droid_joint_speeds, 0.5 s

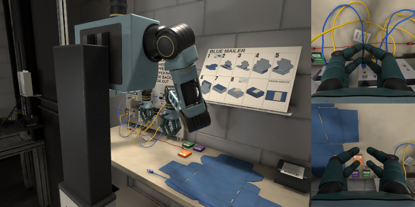R joints 19 10 -51 100 22 -104 -36, 368 -23 156, 0 1 -100, 0 100 1, 15, tips 19 -15 131, 19 16 131, -19 16 131, -19 -15 131. L joints 25 31 -31 86 37 -90 -70, 494 261 146, 5 0 -100, 7 100 1, 1, tips 19 9 131, 19 -8 130, -19 -8 131, -19 8 130. Torso joints 933. Base. Camera -422 -581 520, 75 63 -21, 65 -76 2

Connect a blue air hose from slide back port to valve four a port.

[0.00, 0.00, 0.00, 0.00, 0.00, 0.00, 0.00, 0.87, 0.000, 0.000, 0.000, 0.000, 0.000, 0.000, 0.000, 0.000, 0.000, 0.000, 0.000, 0.000, 0.06, -0.05, -0.02, -0.14, -0.03, 0.09, -0.04, 1.00, 0.000, 0.000, 0.000, 0.000, 0.000, 0.000, 0.000, 0.000, 0.000, 0.000, 0.000, 0.000, 0.000, 0.000, 0.000, 0.000]
